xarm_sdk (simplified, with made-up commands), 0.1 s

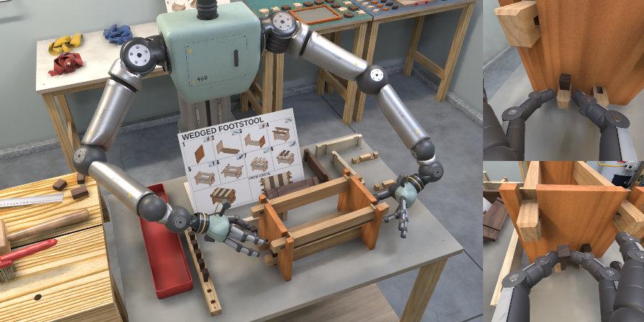R 538 -40 970, 13 89 -44, 99 -8 15, 11, tips 0 -15 144, 23 77 145, 0 14 146, -23 76 145. L 579 379 922, 17 -91 -38, -99 -15 -8, 23, tips 0 21 145, 23 -102 129, 0 -20 146, -23 -102 129. Base. Camera 1364 -324 1995, -72 23 -65, 33 94 -3
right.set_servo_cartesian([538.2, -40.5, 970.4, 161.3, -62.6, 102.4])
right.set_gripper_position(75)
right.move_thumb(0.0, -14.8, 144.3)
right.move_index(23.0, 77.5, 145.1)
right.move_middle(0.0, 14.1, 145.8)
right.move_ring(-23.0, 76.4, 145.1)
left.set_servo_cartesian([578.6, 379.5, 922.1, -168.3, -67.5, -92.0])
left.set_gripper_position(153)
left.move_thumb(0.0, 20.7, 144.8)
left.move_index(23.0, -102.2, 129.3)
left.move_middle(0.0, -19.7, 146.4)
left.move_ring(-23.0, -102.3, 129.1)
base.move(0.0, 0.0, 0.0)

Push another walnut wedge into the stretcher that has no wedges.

right.set_servo_cartesian([532.8, -15.6, 970.7, 160.4, -63.2, 103.3])
right.set_gripper_position(0)
right.move_thumb(0.0, -1.7, 138.3)
right.move_index(23.0, 78.0, 145.6)
right.move_middle(0.0, -6.0, 136.7)
right.move_ring(-23.0, 77.6, 145.1)
left.set_servo_cartesian([578.9, 379.7, 922.0, -168.3, -67.5, -91.9])
left.set_gripper_position(152)
left.move_thumb(0.0, 20.3, 144.2)
left.move_index(23.0, -102.5, 129.0)
left.move_middle(0.0, -20.4, 146.2)
left.move_ring(-23.0, -102.3, 129.0)
base.move(0.1, 0.1, 0.0)
